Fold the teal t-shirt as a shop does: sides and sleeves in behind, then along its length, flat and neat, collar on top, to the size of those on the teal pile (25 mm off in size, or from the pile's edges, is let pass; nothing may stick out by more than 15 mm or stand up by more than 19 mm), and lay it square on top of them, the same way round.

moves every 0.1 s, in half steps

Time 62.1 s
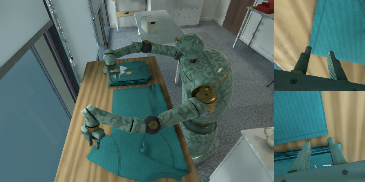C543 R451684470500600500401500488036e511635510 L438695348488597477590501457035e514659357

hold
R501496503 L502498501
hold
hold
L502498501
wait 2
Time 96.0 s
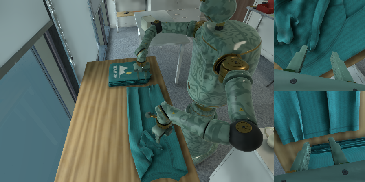C543 R502682476500600499401500487039e533611540 L528689356500600500573501568051e581611313

L510498503501512498500
hold
L502500501500502500500
hold
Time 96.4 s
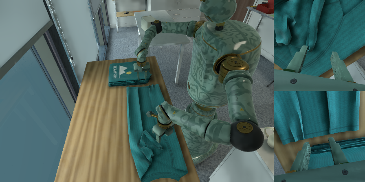C543 R502682476500600499401500487039e533611540 L529689357500600500576500565051e582611312

hold
L501500498504500497497
L497502496506500494500
L497506494508498490500
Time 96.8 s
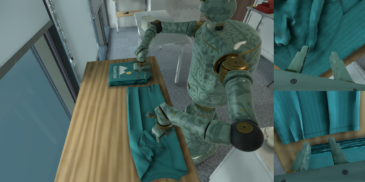C543 R502682476500600499401500487039e533611540 L528689356503600503576496565048e582611312

L496510491511500488497
L494510490512500486500
L494508490513500484500
L495508488513500484500e484498505
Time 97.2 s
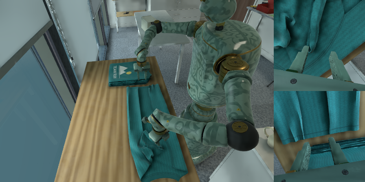C543 R502682476500600499401500487039e533611540 L527692354514598512575482564045e579612313

L495510488512500486496e480500507
L495510488512500486500e480502507
L494508490512500486500
R500500500 L496506491510500490500
